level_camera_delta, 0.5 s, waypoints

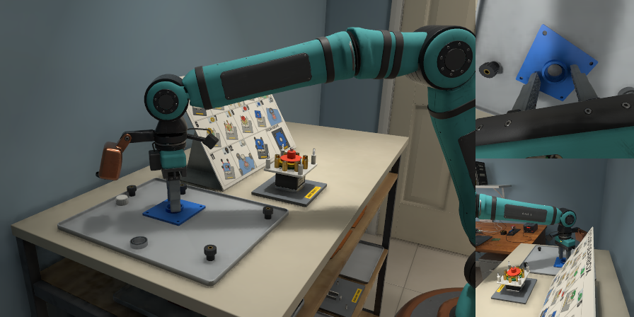R -139 368 807, 0 100 0, 26 0 -97, 49. Base. Camera 399, 0 32 95, 100 0 0

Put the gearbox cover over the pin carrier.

R500508500500499500460 B500500500
